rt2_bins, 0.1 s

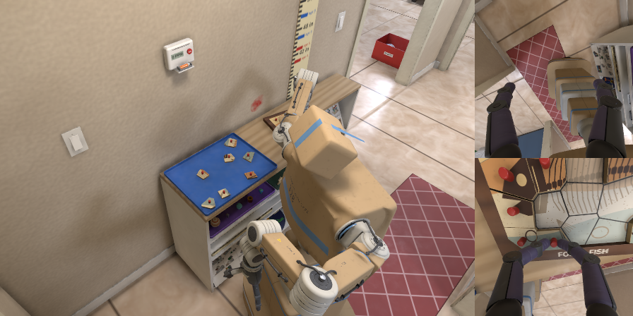R -238 -663 38, 0 0 -100, -100 -3 0, 11, tips 0 -14 145, 0 13 147. L 367 161 182, 1 0 -100, 0 -100 0, 126, tips 0 75 146, 0 -74 147. Base. Camera 587 629 1286, -24 -67 -70, -95 33 1

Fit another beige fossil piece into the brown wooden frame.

0 129 128 133 128 128 127 193 128 125 128 128 132 128 128 128 128 128 128 128 0 128 128 128 128 128 128 128 128 128
